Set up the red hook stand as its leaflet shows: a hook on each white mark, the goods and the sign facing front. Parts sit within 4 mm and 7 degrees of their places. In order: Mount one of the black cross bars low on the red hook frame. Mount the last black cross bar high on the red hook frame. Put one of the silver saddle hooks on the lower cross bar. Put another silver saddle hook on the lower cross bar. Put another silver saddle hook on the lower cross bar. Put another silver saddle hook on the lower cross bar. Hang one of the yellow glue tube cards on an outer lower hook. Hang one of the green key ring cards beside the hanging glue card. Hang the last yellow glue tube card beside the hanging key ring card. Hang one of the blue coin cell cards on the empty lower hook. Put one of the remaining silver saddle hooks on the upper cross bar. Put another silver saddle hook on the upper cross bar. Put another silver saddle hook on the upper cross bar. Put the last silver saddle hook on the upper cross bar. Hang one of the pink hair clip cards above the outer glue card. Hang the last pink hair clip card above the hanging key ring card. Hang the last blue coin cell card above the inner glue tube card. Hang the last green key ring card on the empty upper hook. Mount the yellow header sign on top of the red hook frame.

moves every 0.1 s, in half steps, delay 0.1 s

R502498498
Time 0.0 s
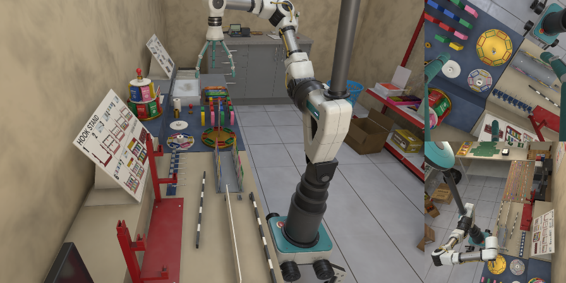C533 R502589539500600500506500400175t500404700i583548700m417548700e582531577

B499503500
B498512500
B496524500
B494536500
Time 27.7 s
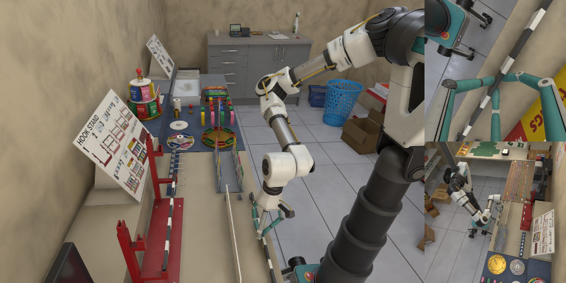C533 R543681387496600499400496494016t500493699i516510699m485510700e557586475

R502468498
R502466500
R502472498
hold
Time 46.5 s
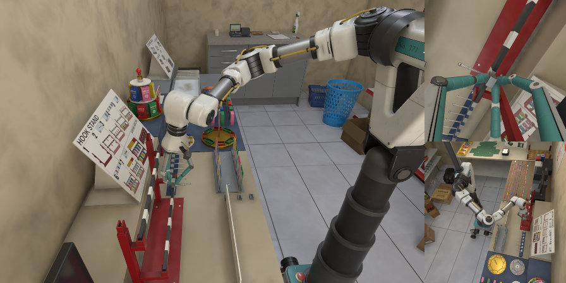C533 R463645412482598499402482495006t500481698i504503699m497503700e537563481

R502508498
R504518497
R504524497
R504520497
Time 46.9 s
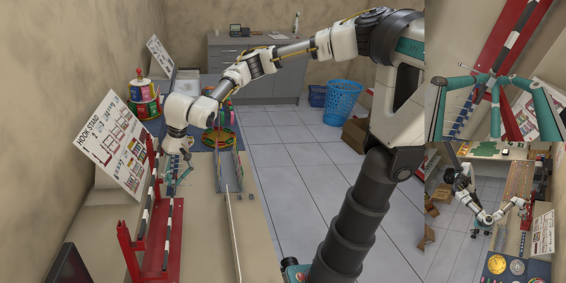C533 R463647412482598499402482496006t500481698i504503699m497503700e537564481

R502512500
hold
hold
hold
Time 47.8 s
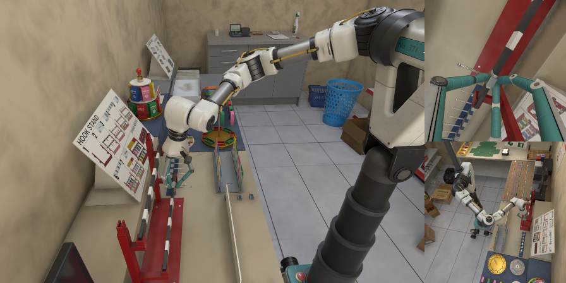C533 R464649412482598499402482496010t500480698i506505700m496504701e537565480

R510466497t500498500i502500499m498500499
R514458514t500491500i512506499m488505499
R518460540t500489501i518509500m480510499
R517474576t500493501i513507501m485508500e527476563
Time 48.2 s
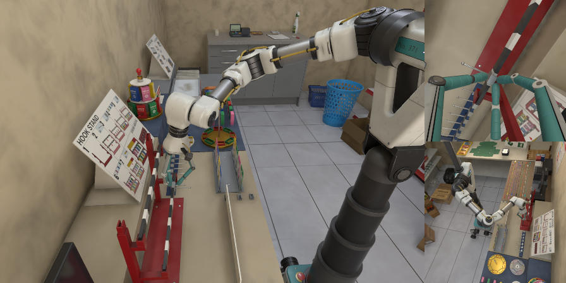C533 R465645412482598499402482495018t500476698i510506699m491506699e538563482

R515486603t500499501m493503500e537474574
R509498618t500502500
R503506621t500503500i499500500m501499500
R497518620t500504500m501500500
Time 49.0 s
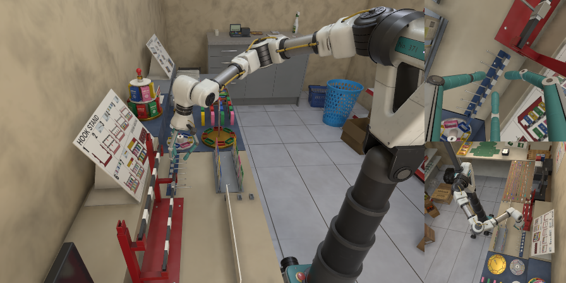C533 R465647450483599499402483495039t500474699i522513700m478513699e551558504

R480540614e519496519
R474540613500498502500
R467542608
R463542606
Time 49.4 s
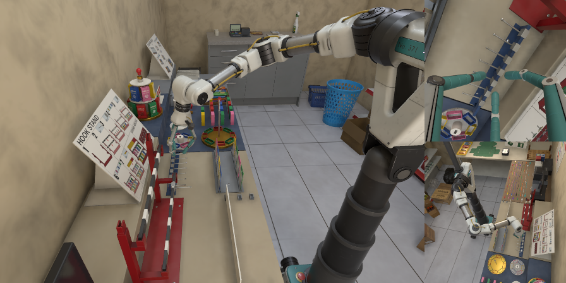C533 R462654469483599499402483494039t500474699i522513700m478513699e555558508

R460544603
R462550588
R472556569
R483552539
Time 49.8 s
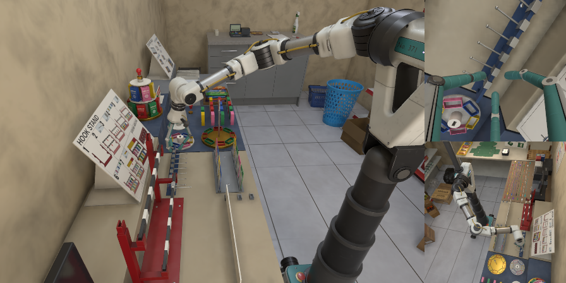C533 R454663490483599498402483494039t500474699i522513700m478513699e553561504

R494542517
R500526502
hold
hold
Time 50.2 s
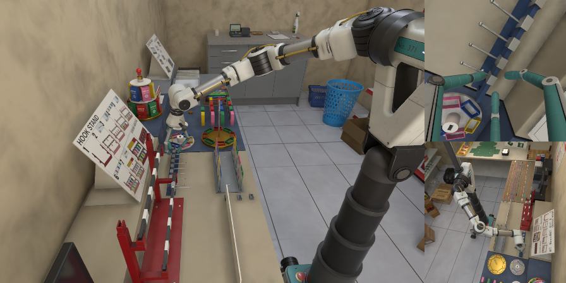C533 R451672495483599498402483494039t500474699i522513700m478513699e550565499

hold
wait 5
Rt500505500i495497500m504498500
R501498496502500500500
Rt500505500i495497500m504498500
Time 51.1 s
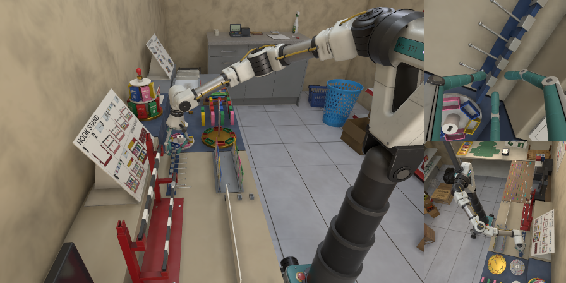C533 R451672495483598499402483494039t500475699i522513700m478513699e550565499

R501498496t500505500i495497500m504498500
Rt500505500i495497500m504498500
Rt500499500i495497500m504498500
Rt500499500i495497500m504498500
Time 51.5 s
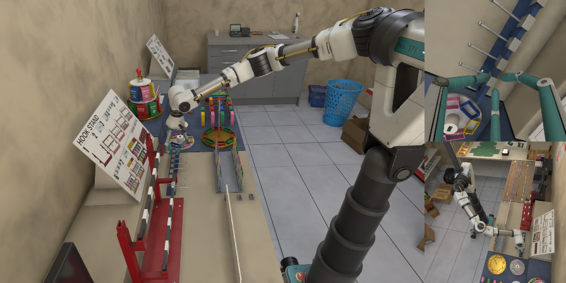C533 R451673495483599500402483493025t500481700i515509700m483510699e550566498

Ri495497500m504498501
Ri495497500m504497500
Ri495497500m504497500
Ri495497500m505497500
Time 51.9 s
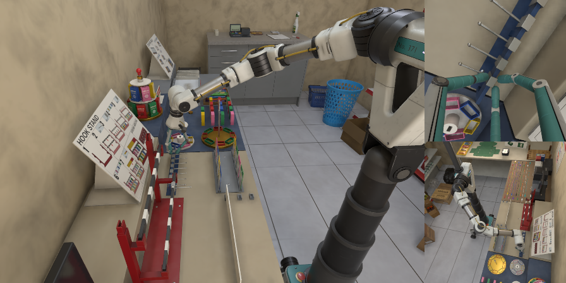C533 R451673495483599500402483493017t500480700i509505700m489507700e550566498

Ri495496499m504497500
Rm505497500
Rm505497499
Rt500506498i493495497m506496497
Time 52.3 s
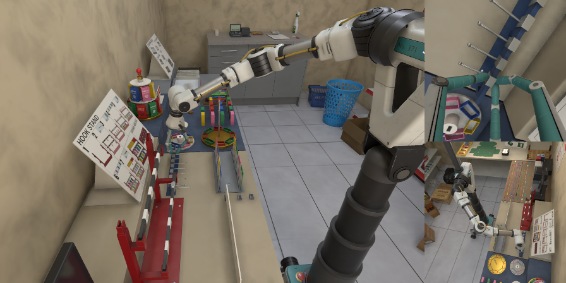C533 R451673495483599500402483493010t500479700i505504700m494504700e550566498

Rt500514495i484490492m514492493
Rt500520493i475485487m521487489
Rt500520493i475484486m522486488
R504496497i476485487m523486488
hold
R506496499
R506494499
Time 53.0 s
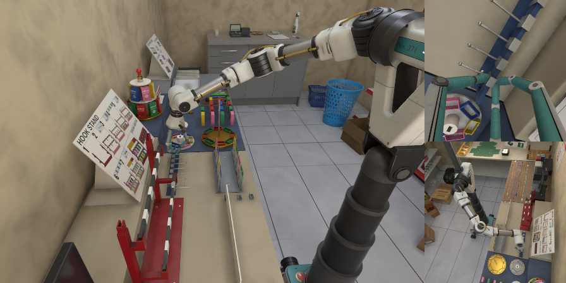C533 R451673495483599500402483493006t500482698i503503700m495503699e550566498

R506478499
R506460497e500478514
R507442491
R509438480
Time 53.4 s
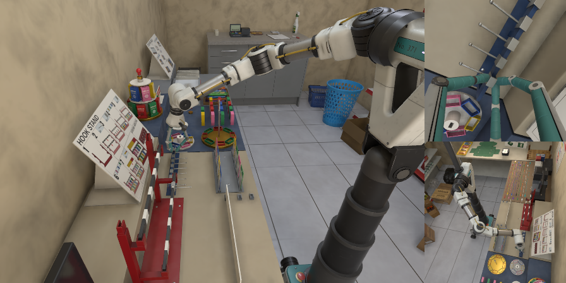C533 R451669495483598500402483493006t500482698i503503699m495504699e550564500

R515440449
R523446418
R529450393
R534450382
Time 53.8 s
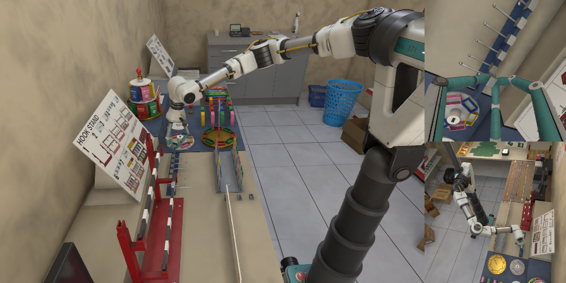C533 R454659486483598500402483493006t500482698i503503699m495503699e553559505

R535452378e494490499
R537454376
R536456374
R538460373
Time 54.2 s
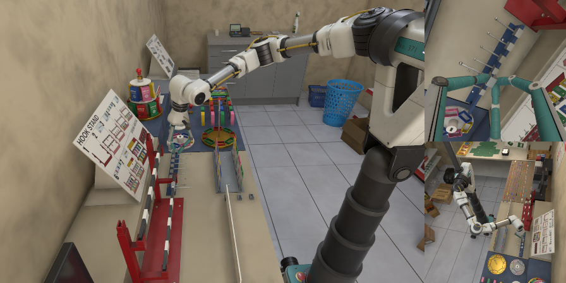C533 R460651464482598500402482493006t500482698i503503699m495503699e553558506

R538460373
R538462373e474502471
R538464373498502498500e469500466
R536464372
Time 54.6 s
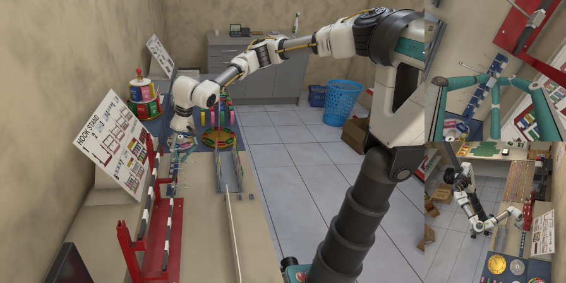C533 R466645442483598500402483494006t500482698i503503699m495503699e549559501

R528470371
R515474368
R503482366
R491488366e448510406
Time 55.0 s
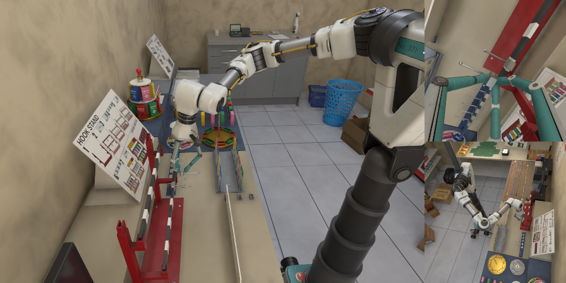C533 R471640422483599499402483494006t500482698i503503699m495503699e542560492

R483494371e450506402
R479498384e458504407
R480508414
R480514446
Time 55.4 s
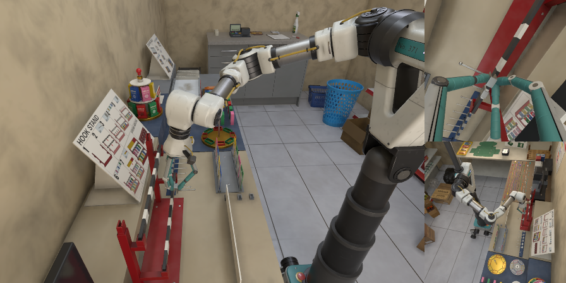C533 R468639397484599499402484494006t500482698i503503699m495503699e533561474

R486514476
hold
R500500498
R502498500500500502500
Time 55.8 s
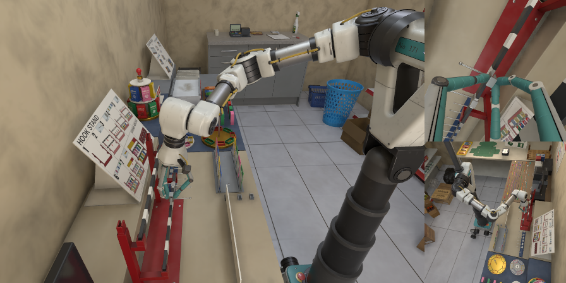C533 R465642392484599499402484494006t500482698i503503699m495503699e531563467

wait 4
R502498498
hold
R502500498
hold
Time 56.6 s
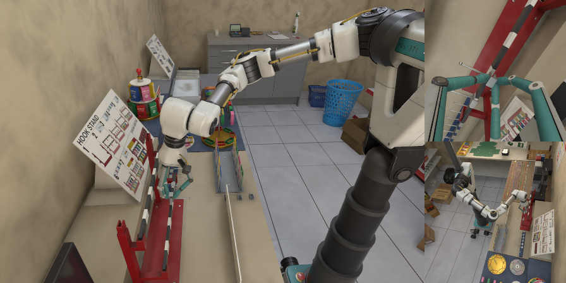C533 R465642392483599499402483494006t500482698i503503699m495503699e531563467

hold
hold
R502498498500498500500
R502498498500496500500
R502500498
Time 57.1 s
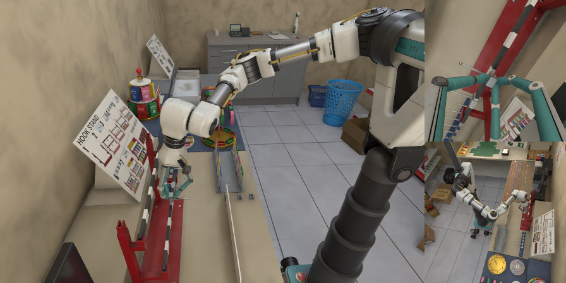C533 R465642392483599499402483494006t500482698i503503699m495503699e531563467

R502502498
R504508499
R504512497
hold
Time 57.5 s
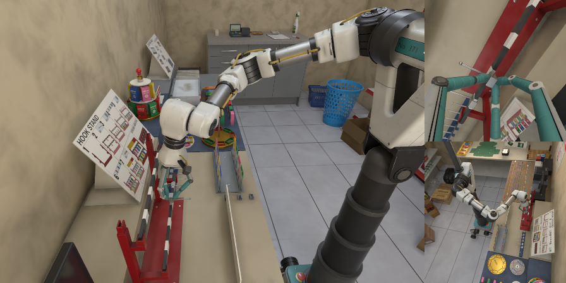C533 R465643392483599499402483493006t500482698i503503699m495503699e531563467

R502504498
hold
hold
hold
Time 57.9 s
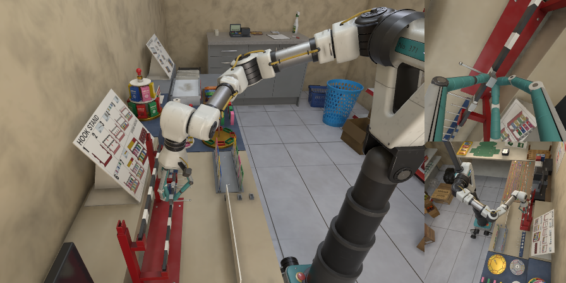C533 R465645392483599499402483493006t500482698i503503699m495503699e531564467

R502508498
R502518498
R504526497
R502522498
R502514498
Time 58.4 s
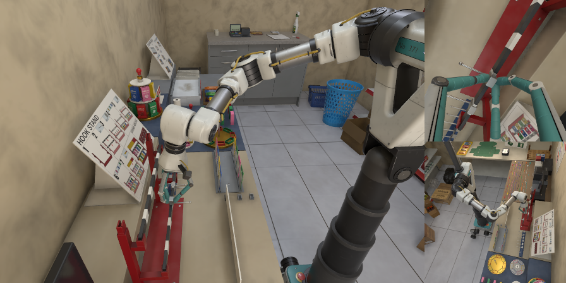C533 R465647392483599499402483493006t500482698i503503699m495503699e531565466

hold
hold
hold
hold
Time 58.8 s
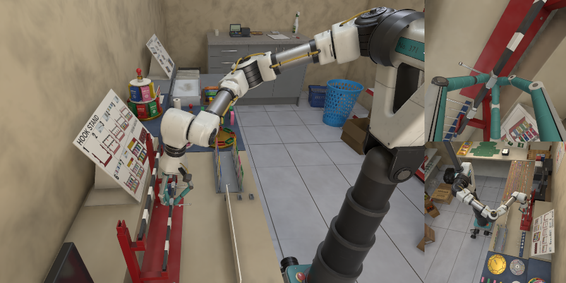C533 R465649392483599499402483493006t500482698i503503699m495504699e532566466

R504498497t500509498i488492495m512493495
R504496497t500499500i500500501m500500501
Ri501500500m499500500
R502494500t500499499i501500499m499500499
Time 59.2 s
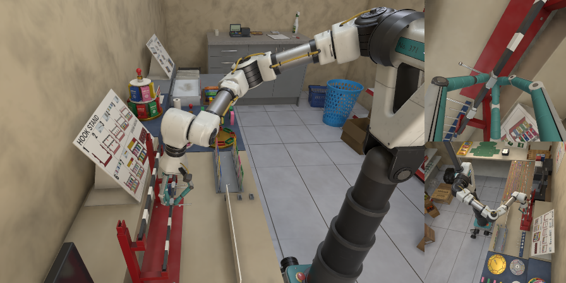C533 R465649392483599499402483493008t500481699i504504700m495504700e532566466

R506482499t500499500i501500499m499500499
R508466503t500498500i502501500m498501500
R515458520t500491501i512505500m488506500
R519462546t500489501i521509499m481509500e509478551
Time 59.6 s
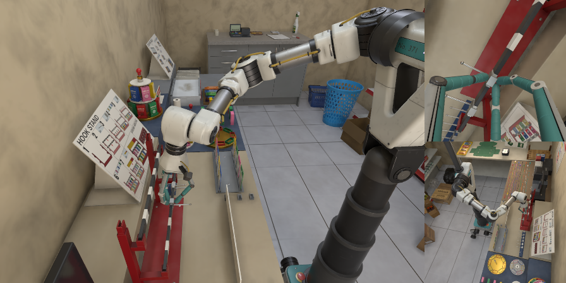C533 R465647392483599499402483493013t500479699i506506700m493506699e532566467

R519472578t500493501i515507499m487507500
R519482602t500499500i506503500m495503500
R517492617t500502500
R511498622t500503500m501499500
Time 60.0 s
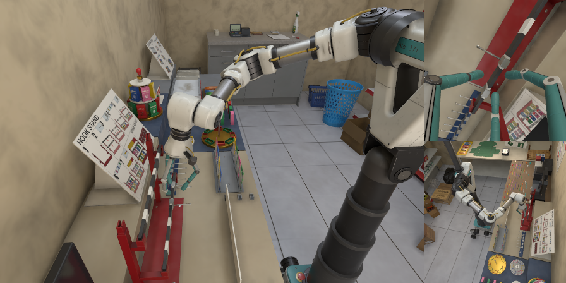C533 R468642401482598499402482493044t500469700i523513699m477514699e535562479

R505504622t500504500e546484582
R499508621e545482574
R493516620e544484564
R489520621e540488555
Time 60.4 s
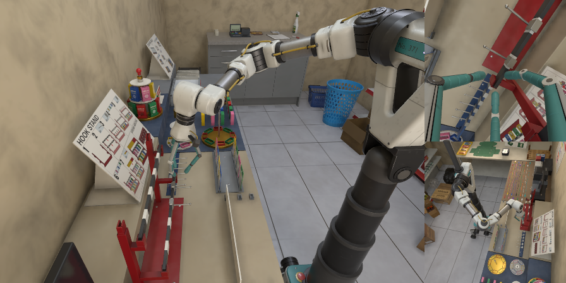C533 R469642426483598499402483493039t500474699i522513700m478513699e543560494

R485524619e537492547
R481526618500502500500e534494540
R476530617e527494531
R474534613
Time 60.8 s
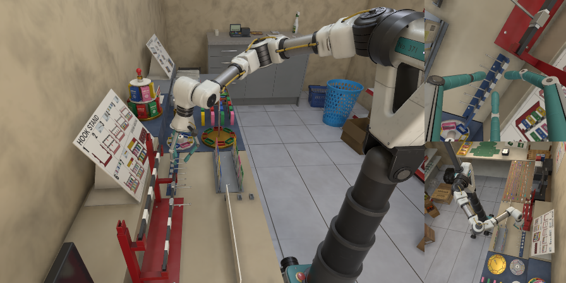C533 R466646445483599499402483493039t500474699i522513700m478513699e550558503

R469540609
R465546606
R460550603
R459556597
